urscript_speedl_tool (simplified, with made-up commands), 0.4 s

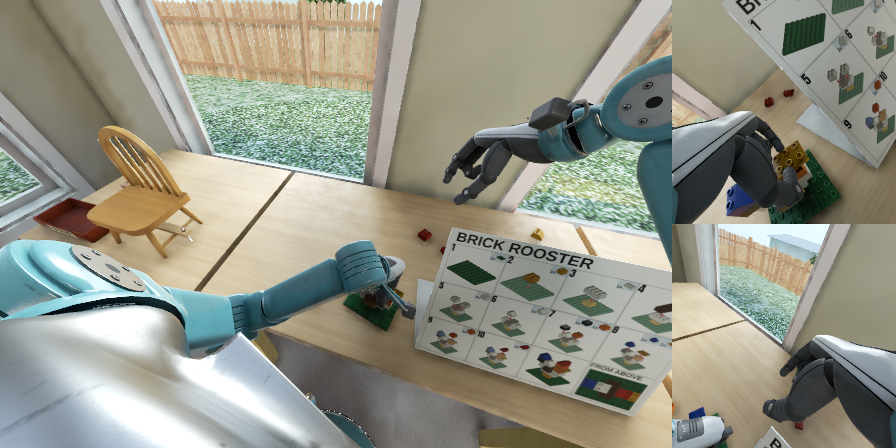R 210 239 322, -37 93 1, 2 0 100, 27, tips 15 18 125, 16 75 126, 6 43 74. L 127 496 250, 9 99 -12, -56 -5 -83, 16, tips 17 -24 107, 17 -66 109, 6 -45 62. Base. Head 36 46. Camera 585, 0 72 69, 100 0 0

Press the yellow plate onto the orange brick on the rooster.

right: speedl(in_tool([0.000, 0.000, 0.000, 0.00, 0.00, 0.00]), a=5)
right: rq_move(185)
right: set_thumb([0.000, 0.000, 0.000])
right: set_index([0.000, 0.000, 0.000])
right: set_middle([0.000, 0.000, 0.000])
left: speedl(in_tool([0.000, 0.000, 0.009, 0.00, 0.03, -0.02]), a=5)
left: rq_move(252)
left: set_thumb([0.000, 0.000, 0.000])
left: set_index([0.000, 0.000, 0.000])
left: set_middle([0.000, 0.000, 0.000])
set_base([0.000, 0.000, 0.000])
set_head([0.00, 0.00])
